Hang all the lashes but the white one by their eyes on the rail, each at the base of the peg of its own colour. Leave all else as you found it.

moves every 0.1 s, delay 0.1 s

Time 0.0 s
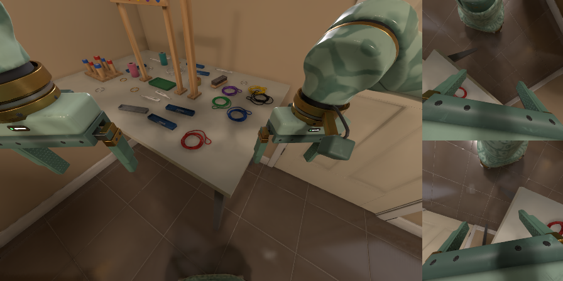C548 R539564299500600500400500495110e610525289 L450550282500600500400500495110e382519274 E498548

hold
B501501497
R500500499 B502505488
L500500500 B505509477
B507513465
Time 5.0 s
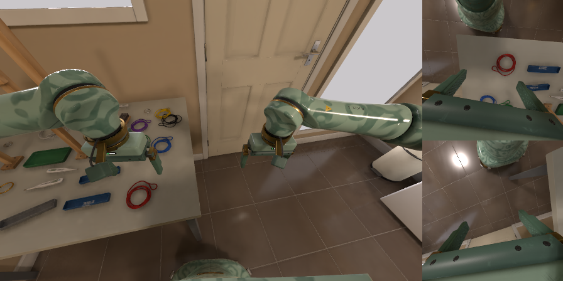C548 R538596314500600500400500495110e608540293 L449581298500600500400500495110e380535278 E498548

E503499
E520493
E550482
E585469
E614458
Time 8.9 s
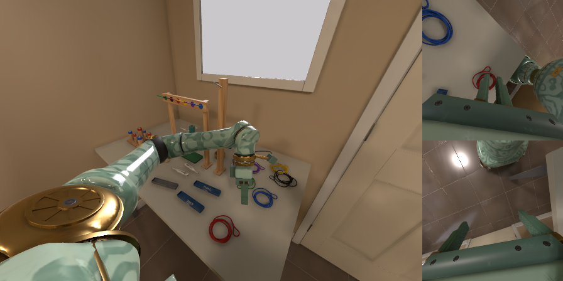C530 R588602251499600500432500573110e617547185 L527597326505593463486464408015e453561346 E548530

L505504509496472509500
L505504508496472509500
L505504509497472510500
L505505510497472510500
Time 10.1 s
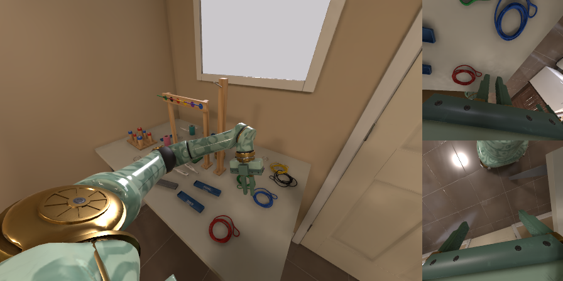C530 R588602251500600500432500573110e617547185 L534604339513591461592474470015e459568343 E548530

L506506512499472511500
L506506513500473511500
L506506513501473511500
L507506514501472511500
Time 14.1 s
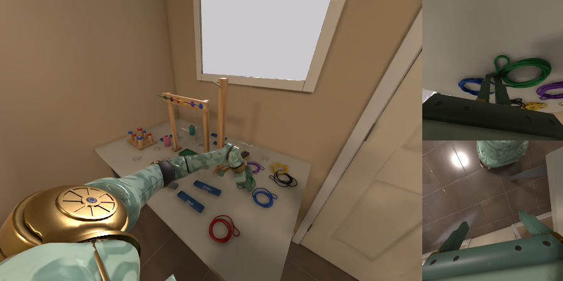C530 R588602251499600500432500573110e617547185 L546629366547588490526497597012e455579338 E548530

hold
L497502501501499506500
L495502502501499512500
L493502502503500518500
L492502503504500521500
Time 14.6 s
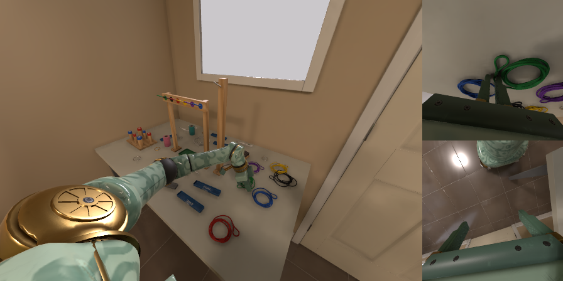C530 R588602251499600500432500573110e617547185 L544630367533594492526499597012e460576340 E548530

L493502502505500522500
L494501502505499521500
L496500501504499516500
L497499501503500511489
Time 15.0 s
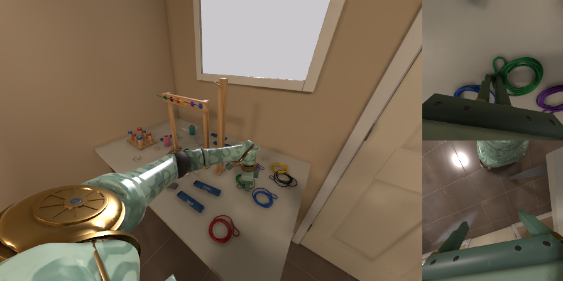C530 R588602251499600500432500573110e617547185 L542630368505600498525500597012e472569341 E548530

L498499500502501506500
hold
hold
L501497500
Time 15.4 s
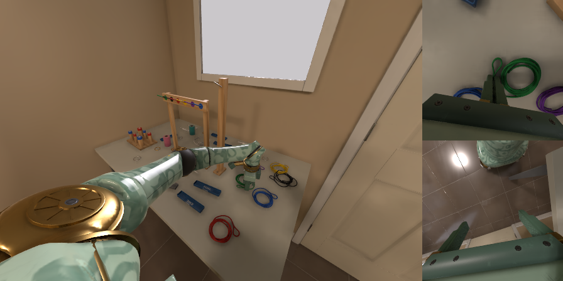C530 R588602251500600500432500573110e617547184 L541630368500600500526500597003e474568341 E548530

L501487500
L500476500
L500472500
L500477499
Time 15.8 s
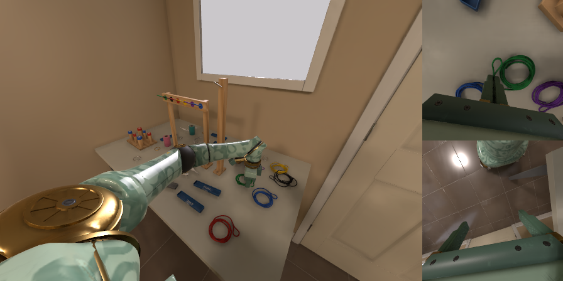C530 R588602251499600500432500573110e617547184 L542622368500600500526500597003e474564343 E548530

L499487500
L500495500
hold
hold
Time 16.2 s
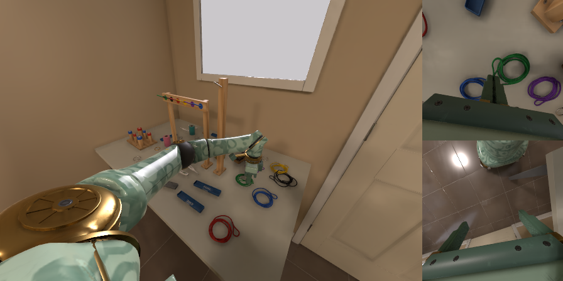C530 R588602251499600500432500573110e617547184 L542619368500600500526500597003e473563343 E548530

L486489502501507501500
L470478506503516501500
L455470509504523501500
L446468510503527502500
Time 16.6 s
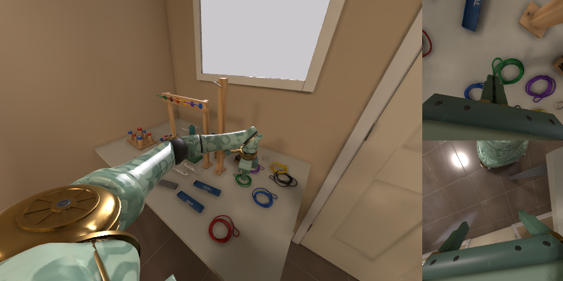C530 R588602251499600500432500573110e617547184 L531612370499600505544496590003e462558346 E548530

L442468510503529502500
L441470510503530501500
L440471511504530500500
L439472513504528499500
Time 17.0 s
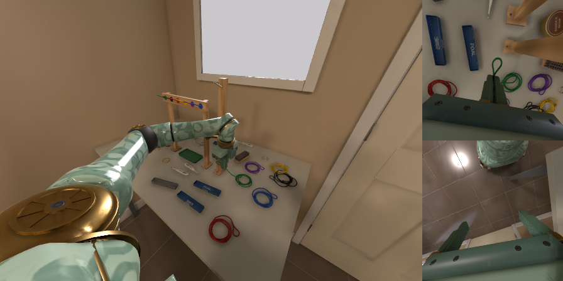C530 R588602251499600500432500573110e617547184 L507599374502599510577492563003e437549345 E548530

L440473514504524498500
L441473515503521497500
L442473517502517496500
L443473520501513494500
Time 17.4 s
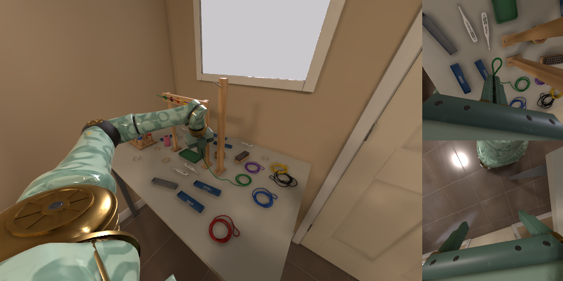C530 R588602251499600500432500573110e617547184 L485590380509599514592487538003e420543339 E548530

L445473522501511491500
L447472525503512489500
L449471528507513488500
L451469530512515487500
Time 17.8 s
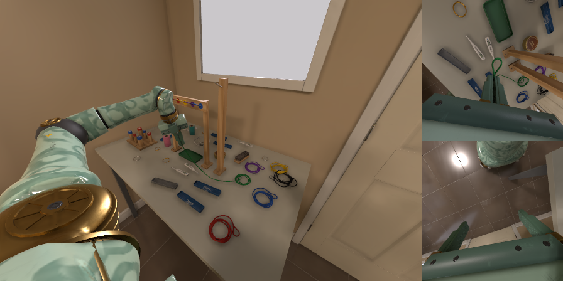C530 R588602251499600500432500573110e617547184 L460577391527595515594470517003e402537326 E548530

L452468531517517488500
L453468531521518490500e487501486
L456469530525517493500
L459471529527515495500
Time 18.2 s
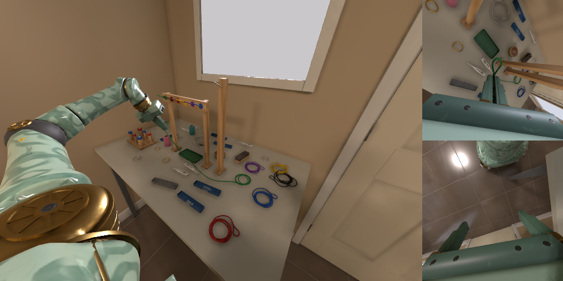C530 R588602251499600500432500573110e617547184 L440563404547583531588456483003e396537319 E548530

L461471528528513497500
L463472526529512499500
L466472525531510501500
L468473524531508503500
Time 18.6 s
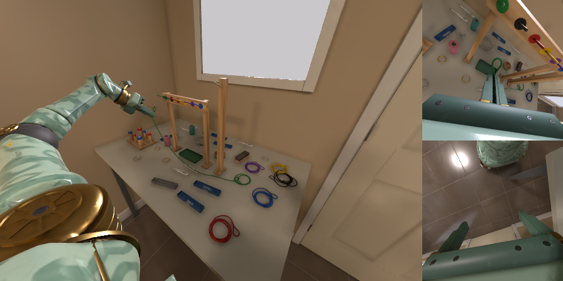C530 R588602251499600500432500573110e617547184 L427553414556567550582466454003e395537317 E548530

L471473523530505506500
L476474522529503507500
L489481523521502505500
L502490522511501503500
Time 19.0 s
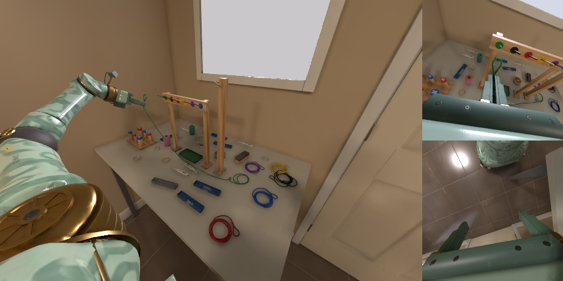C530 R588602251500600500432500573110e617547185 L415541425556544570579497439003e395539318 E548530

L507496515504500502500
hold
L500499499501500500500
hold
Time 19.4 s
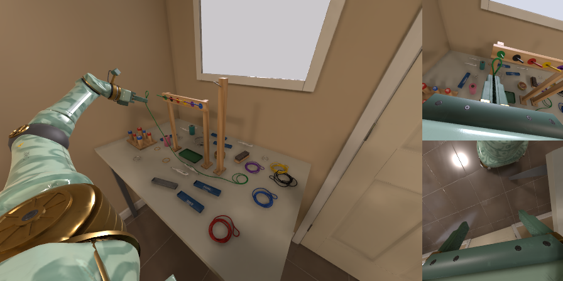C530 R588602251500600500432500573110e617547185 L417540429555542572579500439003e397539321 E548530

hold
hold
hold
L500499500
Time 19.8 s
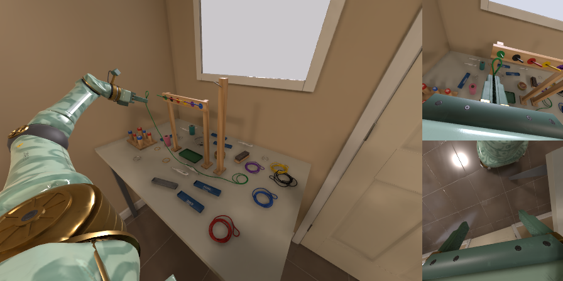C530 R588602251499600500432500573110e617547184 L417540429555542572579500439003e397539321 E548530

hold
hold
hold
hold
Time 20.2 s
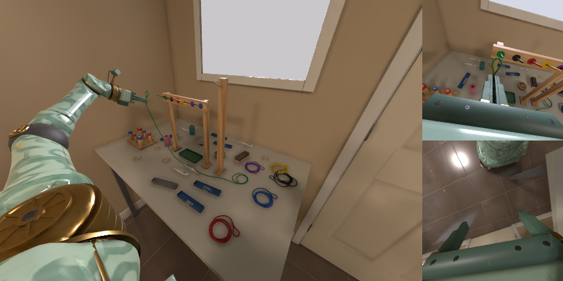C530 R588602251500600500432500573110e617547184 L417540429555542572579500439003e397539321 E548530

hold
hold
hold
hold
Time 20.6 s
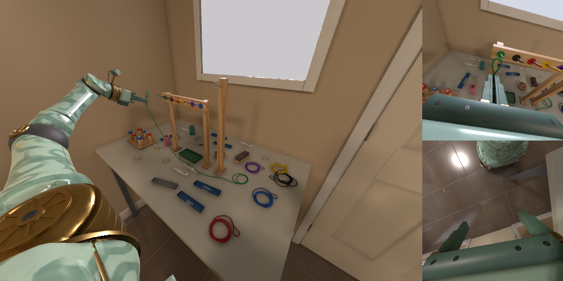C530 R588602251500600500432500573110e617547184 L417540429555542572579500439003e397539321 E548530

hold
hold
hold
hold
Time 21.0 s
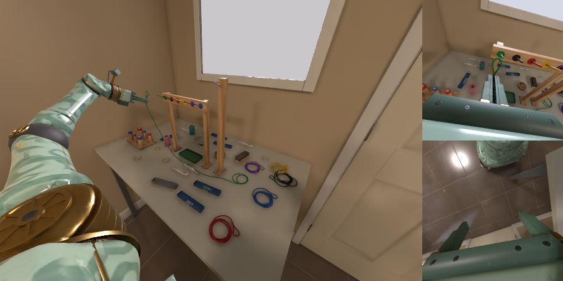C530 R588602251500600500432500573110e617547184 L417540429555542572579500439003e397539321 E548530

hold
hold
hold
hold
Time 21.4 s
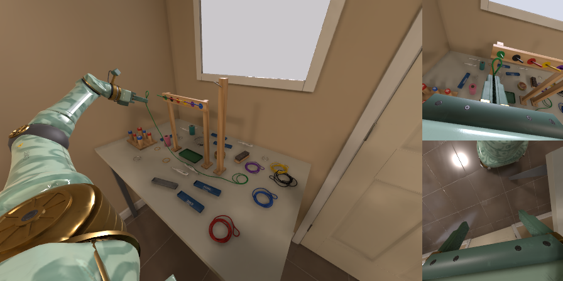C530 R588602251500600500432500573110e617547184 L417540429555542572579500439003e397539321 E548530

hold
hold
L508501503
L516502507
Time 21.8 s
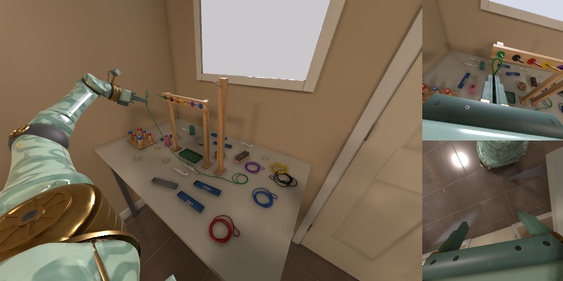C530 R588602251500600500432500573110e617547185 L418541429555542572579500439003e398539321 E548530

L520503509
L518504509
L514504509
L510505510
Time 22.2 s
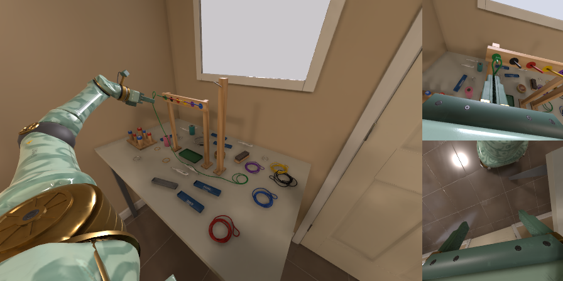C530 R588602251500600500432500573110e617547184 L425542433556542572579500439003e400539324 E548530

L509507511
L510507513
L510508514
L511509515
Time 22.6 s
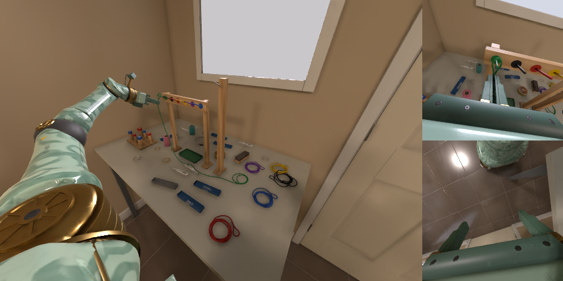C530 R588602251500600500432500573110e617547184 L430546439556542572579500438003e405538329 E548530

L509510513
L506509509500499500521
L503506504
hold
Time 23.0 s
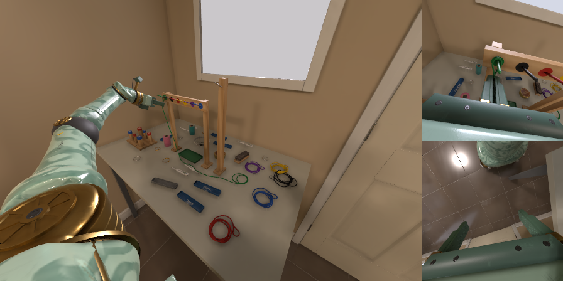C530 R588602251500600500432500573110e617547184 L433549443555542572579500439024e409538332 E548530

hold
L499499499
hold
hold
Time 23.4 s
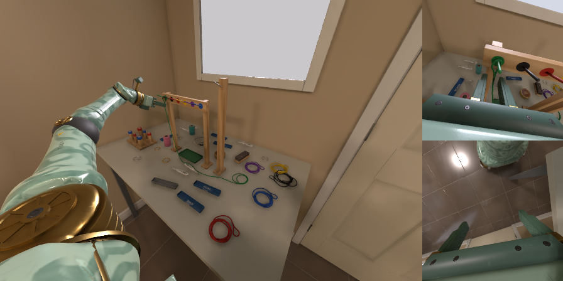C530 R588602251500600500432500573110e617547184 L433549443555542572579500439024e409539332 E548530

hold
hold
hold
hold
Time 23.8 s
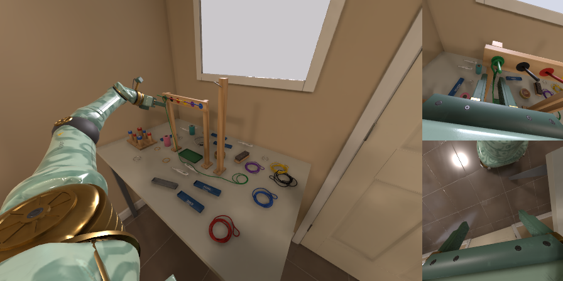C530 R588602251499600500432500573110e617547184 L433549443555542572579500439024e409539332 E548530

L492493488500501501500
L487489475500502502490
L499498462498508507500
L519514456495516512500e479504480
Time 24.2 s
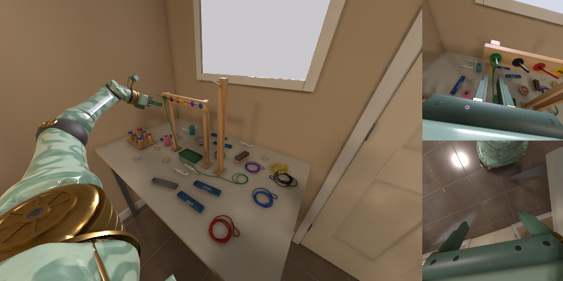C530 R588602251500600500432500573110e617547185 L430548434556545569576503436014e402538325 E548530

L535526454494522517500e487504486
L541531455494524518500e493502493
L542533454494525518500
L542533454495525518500
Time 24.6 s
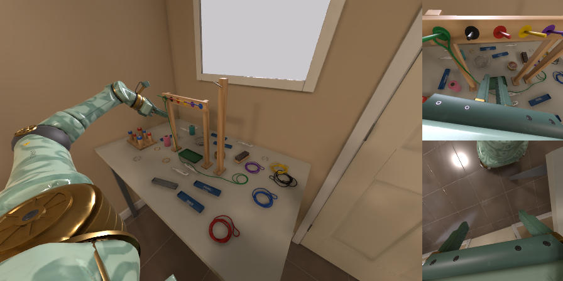C530 R588602251499600500432500573110e617547185 L446560415561565546550513415014e397540321 E548530

L542533453496526518500
L541532453497526517500
L540532453497527516500
L540531453497527516500
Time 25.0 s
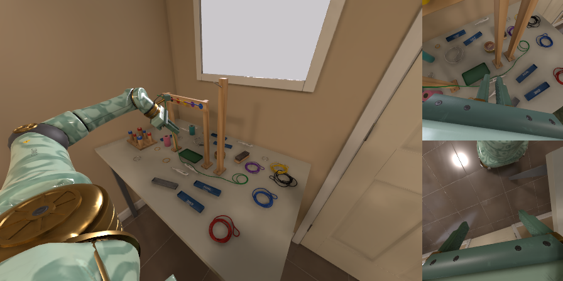C530 R588602251500600500432500573110e617547185 L461572399556579525518518403014e397539321 E548530

L540531454497526515500
L540531455497526514500
L539531455498526514500
L539530455499526514500
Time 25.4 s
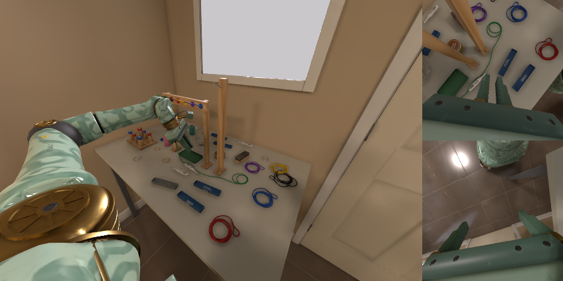C530 R588602251500600500432500573110e617547185 L480587378540591501472513405014e404539328 E548530

L538529455500526513500
L537529456501526512500
L537528457502527511500e535508523
L537528458504528510500e539508522
